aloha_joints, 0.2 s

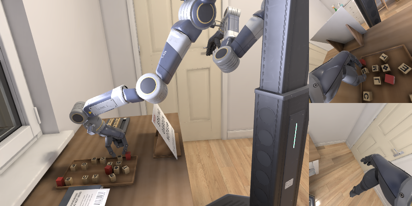R joints -66 50 72 127 -37 -97 -36, 422 -165 335, 0 0 -100, 100 0 0, 96, tips 15 -12 123, 21 106 124, 4 106 125, -13 107 122, -28 104 102. L joints 85 44 -51 37 51 -105 -154, 227 533 45, 0 0 -100, 13 99 0, 13, tips 16 -27 124, 15 -67 125, 6 -43 74, -10 -40 66, -22 -39 59. Torso joints 688. Base. Camera -587 724 550, 85 -40 -34, -46 -88 -10
[1.480, 0.765, -0.887, 0.643, 0.884, -1.828, -2.683, 0.14, 0.016, -0.027, 0.124, 0.015, -0.067, 0.125, 0.006, -0.043, 0.074, -0.010, -0.040, 0.066, -0.022, -0.039, 0.059, -1.146, 0.867, 1.250, 2.225, -0.649, -1.701, -0.633, 1.00, 0.015, -0.012, 0.123, 0.021, 0.106, 0.124, 0.004, 0.106, 0.125, -0.013, 0.107, 0.122, -0.028, 0.104, 0.102, 0.688, 0.000, 0.000, 0.000]

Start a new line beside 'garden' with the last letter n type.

[1.468, 0.767, -0.885, 0.614, 0.884, -1.808, -2.695, 0.14, 0.015, -0.027, 0.124, 0.015, -0.067, 0.125, 0.006, -0.044, 0.074, -0.010, -0.040, 0.066, -0.021, -0.039, 0.059, -1.146, 0.867, 1.250, 2.225, -0.649, -1.701, -0.633, 1.00, 0.015, -0.012, 0.123, 0.021, 0.106, 0.124, 0.004, 0.106, 0.125, -0.013, 0.107, 0.122, -0.028, 0.104, 0.102, 0.688, 0.000, 0.000, 0.000]
